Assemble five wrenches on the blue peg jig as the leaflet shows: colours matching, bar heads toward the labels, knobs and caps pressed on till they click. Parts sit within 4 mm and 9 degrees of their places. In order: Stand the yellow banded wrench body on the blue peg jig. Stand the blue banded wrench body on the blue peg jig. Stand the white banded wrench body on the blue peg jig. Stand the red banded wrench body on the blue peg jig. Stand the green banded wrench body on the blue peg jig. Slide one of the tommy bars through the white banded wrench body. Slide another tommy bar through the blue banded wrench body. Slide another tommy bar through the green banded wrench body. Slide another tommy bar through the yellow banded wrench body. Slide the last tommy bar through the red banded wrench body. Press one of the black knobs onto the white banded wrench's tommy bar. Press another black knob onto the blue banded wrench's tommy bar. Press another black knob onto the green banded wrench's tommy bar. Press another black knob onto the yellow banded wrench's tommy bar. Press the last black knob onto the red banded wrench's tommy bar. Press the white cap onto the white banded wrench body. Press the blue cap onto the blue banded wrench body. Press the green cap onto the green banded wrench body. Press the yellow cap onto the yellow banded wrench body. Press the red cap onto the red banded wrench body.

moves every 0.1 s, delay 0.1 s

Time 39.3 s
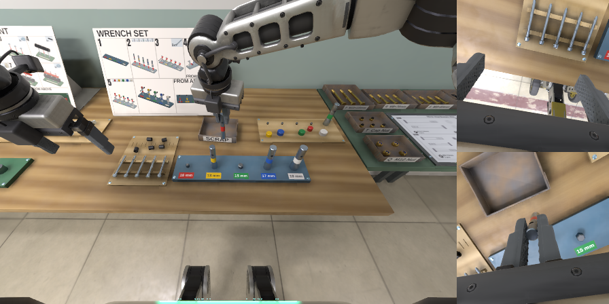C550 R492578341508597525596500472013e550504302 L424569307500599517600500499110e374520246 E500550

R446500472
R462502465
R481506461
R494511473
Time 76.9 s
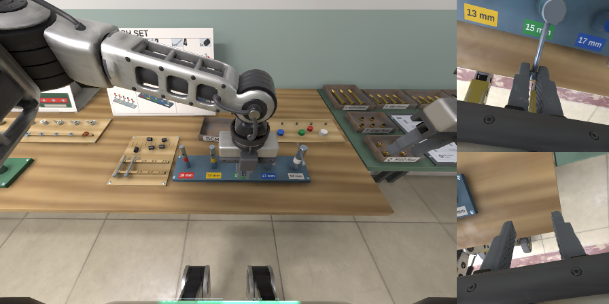C550 R597570307500598521600500499045e632531234 L512590304500600500600500499009e442518306 E500550

L500500506e501498500
L500500506e500499500
L500500506
L500500506
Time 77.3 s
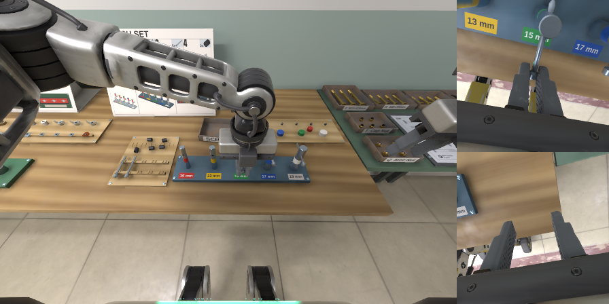C550 R597570307500598521600500499045e632531234 L512590307500600500600500499009e442518306 E500550

L500500506
L500500505
L500500505
L500500506
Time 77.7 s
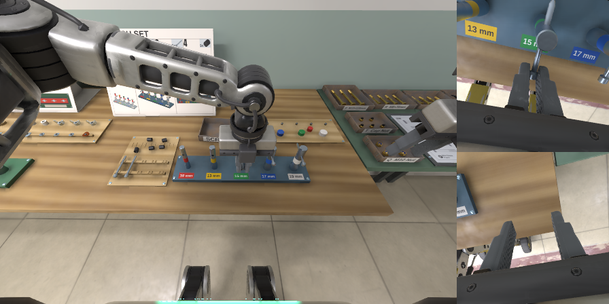C550 R597570307500598521600500499045e632531234 L512590310500600500600500499009e442519306 E500550

L500500506
L500500506
hold
hold
